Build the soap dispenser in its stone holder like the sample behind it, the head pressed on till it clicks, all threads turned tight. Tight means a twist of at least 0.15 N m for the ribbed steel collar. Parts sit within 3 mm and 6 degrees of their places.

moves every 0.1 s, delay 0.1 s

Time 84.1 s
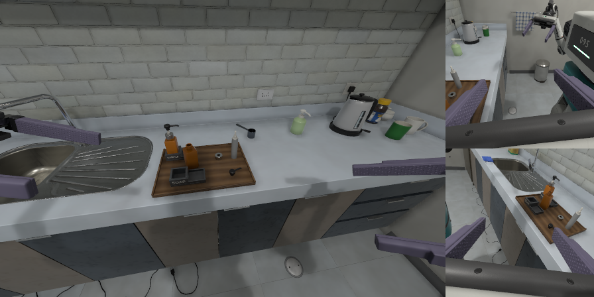C537 R558555290417543536537493593128e615591229 L441537296594531512517485403128e372568234

hold
B505500500
B517500500
B533500500
B545500500
B552500500
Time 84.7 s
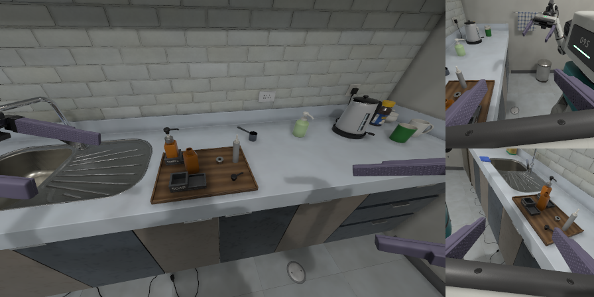C537 R559555290417543537537493592128e615591229 L441537296594532512517485403128e372568234

B552500500
B546500500
B534500500
B518500500
hold
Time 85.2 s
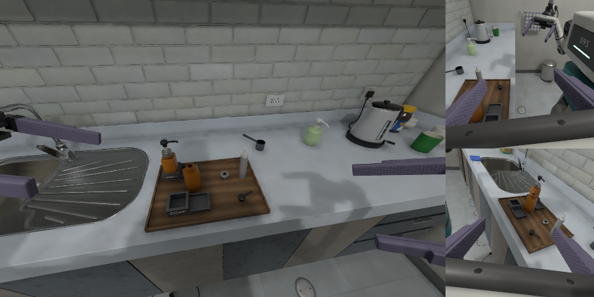C538 R559555290417543536537493593128e616591228 L441537296594531511517484403128e373568234

hold
hold
hold
hold
hold
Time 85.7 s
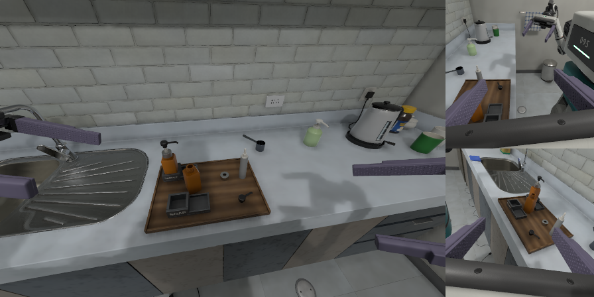C537 R558555290417543536537493593128e615591229 L441537296594531512517485403128e372568235

hold
L504505505498495501460
L508510511496490503460
L510513514495487504460
L511515516494485504500
L511516517493484505500
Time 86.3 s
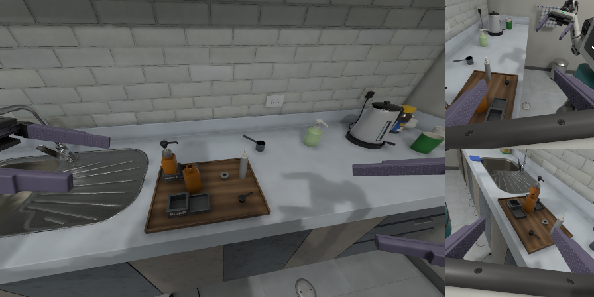C537 R558555290417543536537493593128e615591229 L445542302589538526536479409107e371567230

L511516518493483505473
L511516517494483505500
L510516516494484505500
L510516516494484504500
L510516516494484504500
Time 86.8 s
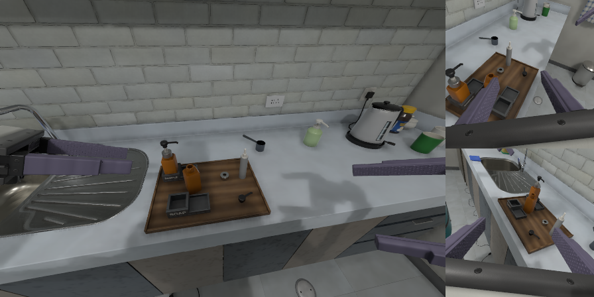C537 R558555290417543536537493593128e615591229 L451552311573550546564473428080e369562230

L510516516494484505500
L510516515494484505500
L510516515493483504500
L510515515493483504500
L509516515494484505500
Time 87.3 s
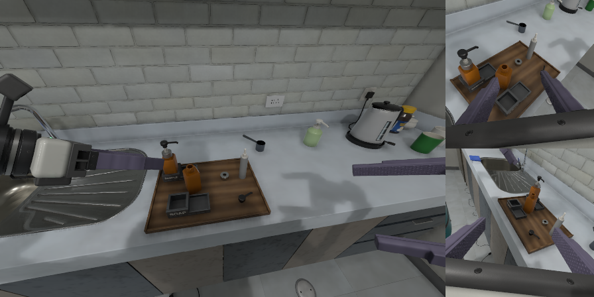C537 R558555290417543537537493593128e615591229 L457560320551563559585472455080e373560243

L509516515494484505500
L509516514493483504500
L509516514493483505500
L509516514494484505500
L510515513494484505500
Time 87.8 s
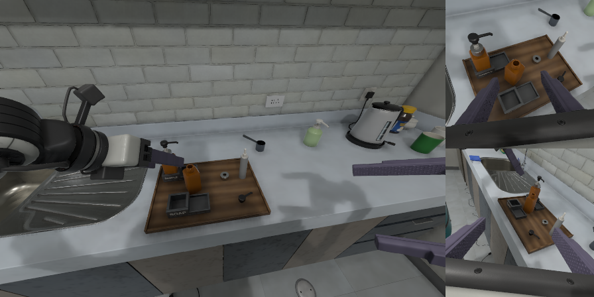C537 R558555290417543537537493593128e615591229 L462569328526574562596477487080e385559262

L509515513493484505500
L509516513493484504500
L510516512494484504500e530489525
L510515512494484505500e530482524
L510515511494484505500e528480521
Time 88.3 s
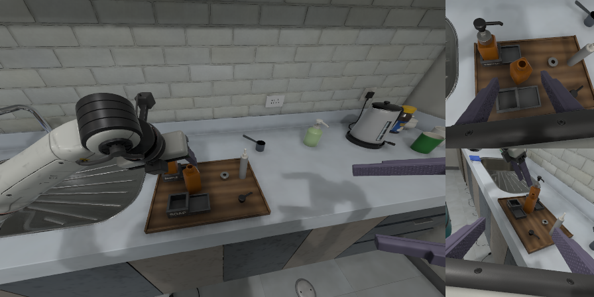C537 R558555290418543537537493593128e615591229 L467578335500583556597486520080e402553278

L510515511494484505500e530480519
L509515511494484505500e532481517
L509514510494485504500e531482514
L508511508495488503500e526485510
L506508506497491502500e520486507
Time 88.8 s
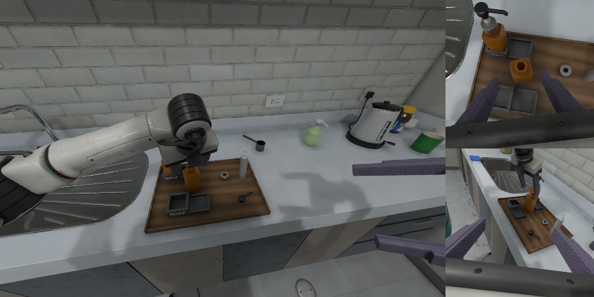C537 R558555290417543537537493593128e615591228 L472586341478587543587499548080e418543287

L503504503499495501500e509490503
Le503497501
hold
hold
L496515507e496499499
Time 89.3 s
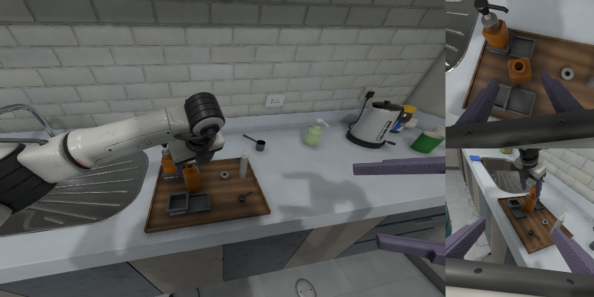C537 R559554290417543537537493593128e616591229 L473586342475588541585500552080e421540288

L492530514e493502498
L489537518
L489538518
L490535515
L492528512
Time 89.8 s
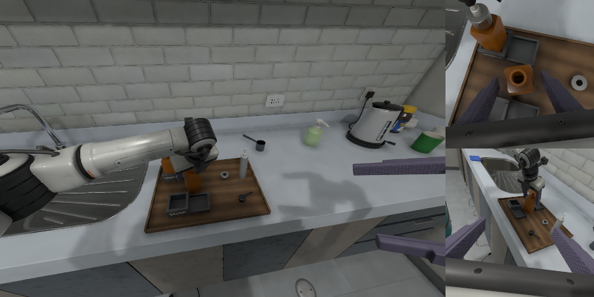C537 R558555290417543537537493593128e616591229 L468605350475588541585500552080e419546287

L496515507500500500500
L499504502
hold
hold
R496513509499501499460 L500500500500500500468
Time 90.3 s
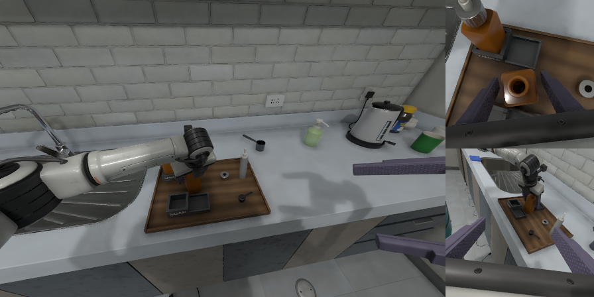C537 R558555290417543536537493593128e616591229 L467609352475588541585500552080e419548287

R492527520498503499460
R490536526498504499460
R489541530497505498500
R487541534496507496460
R484537537496509496460
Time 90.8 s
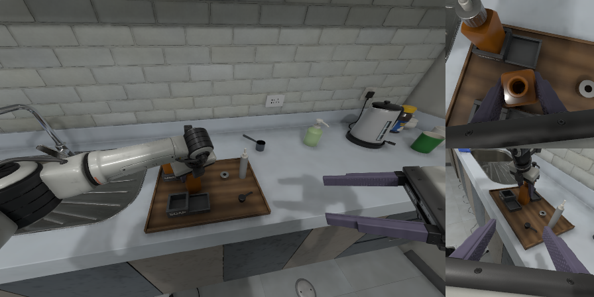C537 R552574305422548540544497590073e610596226 L467609352475588541585500552052e419548287

R482530540495511495463 L500499500500500500494
R480523543493514494500
R478513544492515493500 L500500501
R478505541492515493500 L500499501
R482500534493514495500e518465555 L500492500
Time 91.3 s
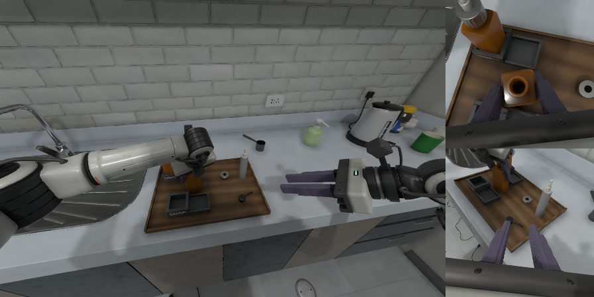C537 R541585327439562549564502577036e621585246 L467609352475588541585500552052e419548286

R486497527494512496500e510468548 L500484499
R488496524495511496500e503472546 L500480498500501500500
R489497524495510496500e490486547 L498481495500503500500
R488497524495510496500e478499548 L495482490500506500500
R487496524495510496500 L495483487500508500500
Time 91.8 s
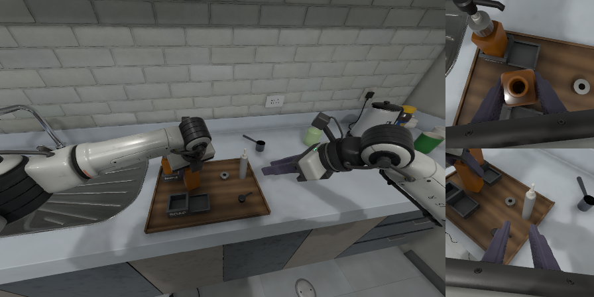C537 R533584341455572552578504562036e618575273 L466600350477588542588500548052e415543286

R485496527494512496500 L493484481499511500500
R482496532492514495500 L489485472499515500500
R479495535492514494500 L487489467500517500500
R478494535492514493500e455475546 L487494468500516500500
R482495530493513494500e467467536 L491504475499512500500
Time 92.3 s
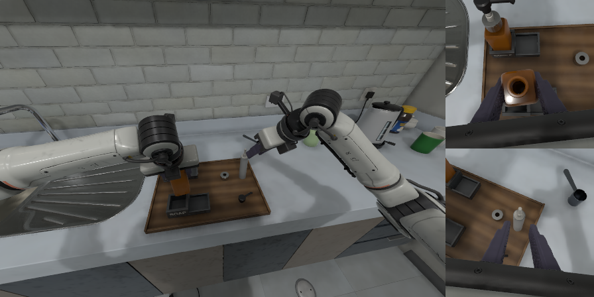C537 R523582359476584549592502540036e594570300 L460593335489587548597500522052e398540277

R488495524495511496500e476471524 L496515485498507500500
R493497515497507498500e486482513 L499515494499503500500
R497499507 L500507499
hold
R501500500500500500500
